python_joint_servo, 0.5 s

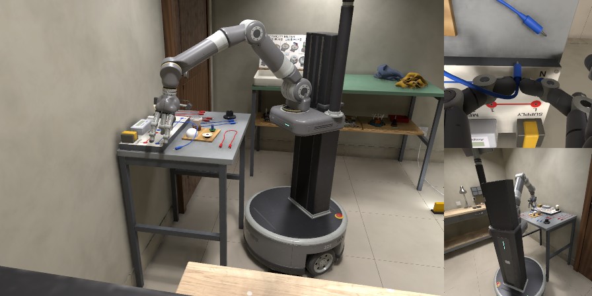R joints -1 38 -2 78 -18 66 -72, 739 -11 865, 14 -3 -99, 58 81 6, 4, tips 0 -15 158, 30 94 176, 0 12 161, -30 93 177. Torso joints 607. Base. Camera 1102 1380 1396, -38 -84 -39, -91 42 -1
arm.servo_j([-0.019, 0.662, -0.037, 1.356, -0.318, 1.155, -1.264])
arm.gripper.move(0.004)
arm.move_thumb(0.000, -0.015, 0.158)
arm.move_index(0.030, 0.094, 0.176)
arm.move_middle(0.000, 0.012, 0.161)
arm.move_ring(-0.030, 0.093, 0.177)
torso.move(0.607)
base.move(0.000, 0.000, 0.000)

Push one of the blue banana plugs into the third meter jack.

arm.servo_j([-0.017, 0.659, -0.037, 1.362, -0.317, 1.152, -1.264])
arm.gripper.move(0.000)
arm.move_thumb(0.000, -0.009, 0.155)
arm.move_index(0.030, 0.096, 0.176)
arm.move_middle(0.000, 0.001, 0.155)
arm.move_ring(-0.030, 0.095, 0.176)
